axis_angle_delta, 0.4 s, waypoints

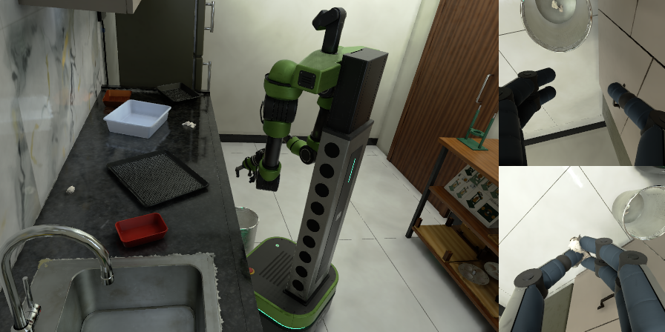R 441 -408 667, -2 -6 -100, -20 98 -6, 0, tips 0 -7 146, 12 6 147, -12 5 148. L 427 -123 603, 33 -13 -93, 81 54 21, 59, tips 0 39 146, 12 -37 147, -12 -37 147. Base. Camera -557 1364 1709, 47 -73 -50, -80 -59 11

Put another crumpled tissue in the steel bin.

right position: -0.5 10.0 -8.9; rotation: 0.21 -0.13 0.97 6.9; gripper: 0.0; thumb: 0.0 1.4 -0.7; index: 0.0 -1.1 -0.5; middle: 0.0 -1.1 -0.5
left position: 0.8 7.4 16.6; rotation: 0.68 -0.31 0.67 16.7; gripper: 6.0; thumb: 0.0 0.0 0.0; index: 0.0 0.0 0.0; middle: 0.0 0.0 0.0
base: 0.0 0.0 0.0
